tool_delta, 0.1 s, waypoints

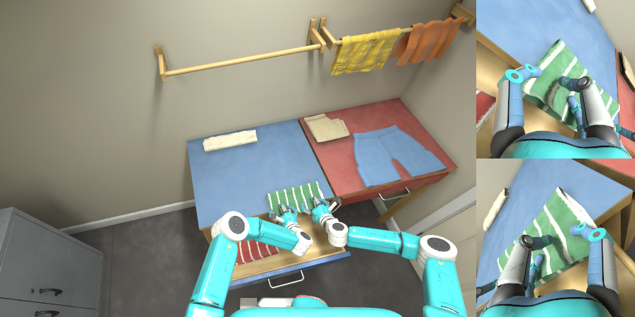R 278 1057 465, -21 51 83, 11 86 -50, 99, tips 0 -15 123, 36 0 123, 0 98 106, -37 0 124. L 137 1057 433, -21 52 83, -11 -85 51, 102, tips 0 15 123, 36 0 123, 0 -101 104, -37 0 123. Base. Camera 1868, -4 83 56, 100 5 0

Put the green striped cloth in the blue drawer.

R499505499502500500501t500500500i500500500m500499501r500500500 L500496498498500500499t500500500i501500501m500501501r500500501 B500500500
